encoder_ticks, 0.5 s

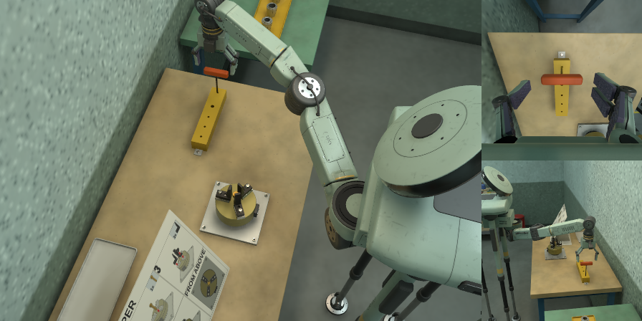R joints 60 108 -86 38 -81 109 68, 728 -426 166, -3 1 -100, -100 -3 3, 104. Torso joints 619. Base. Camera 349 616 1351, 14 -52 -84, -96 -29 1
2735,3282,1067,2484,1127,3285,2824,104,619,0,0,2048

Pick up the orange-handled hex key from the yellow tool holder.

2778,3249,1068,2577,1128,3245,2869,92,619,0,0,2048
